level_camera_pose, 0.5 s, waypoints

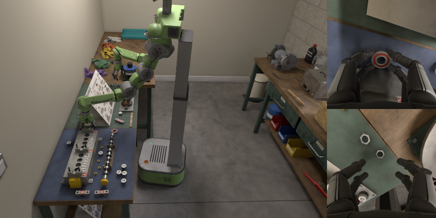R -361 1120 2043, 0 100 0, 60 0 80, 71, tips 19 -43 146, 18 43 147, -18 43 147, -18 -42 147. L -486 1193 1359, 0 100 1, 96 0 29, 26, tips 19 20 146, 18 -22 146, -18 -22 146, -18 21 146. Base. Camera 2023, 3 58 81, 100 -5 0
R410780761500600500560500580071t500500500i500500500m500500500r500500500 L378798590500600501596500529026t500500500i500500500m500500500r500500500 B500500500

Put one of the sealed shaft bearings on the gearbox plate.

R410780761500600500560500580070i500499500 L373770589497600505582500557011t499482492i500526489m500526489r500476490
